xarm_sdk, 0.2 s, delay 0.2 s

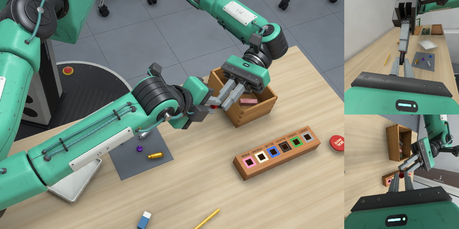R 523 -293 192, 57 53 -62, 36 52 78, 15. L 548 -265 172, -43 -86 -28, -80 50 -32, 13. Camera 472 -858 976, -4 55 -84, 97 20 9
right.set_servo_cartesian([523.3, -292.9, 191.5, 128.7, 6.1, 137.8])
right.set_gripper_position(117)
left.set_servo_cartesian([548.3, -265.1, 171.8, -131.1, -65.2, -168.2])
left.set_gripper_position(101)

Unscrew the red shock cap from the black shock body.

right.set_servo_cartesian([523.4, -292.7, 191.5, 130.8, 19.2, 148.6])
right.set_gripper_position(0)
left.set_servo_cartesian([548.0, -265.2, 171.9, -131.1, -65.2, -168.2])
left.set_gripper_position(2)
